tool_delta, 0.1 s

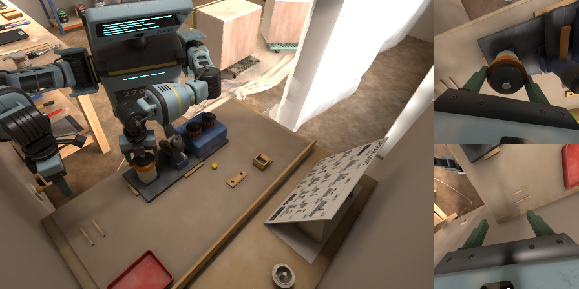R -400 601 393, 0 100 -1, 56 0 -83, 83. L -226 698 548, 1 100 0, 96 -1 27, 77. Base. Camera 835, 4 74 67, 100 -5 0

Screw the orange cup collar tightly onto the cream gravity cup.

R500501500500500500500 L499500500501500503497
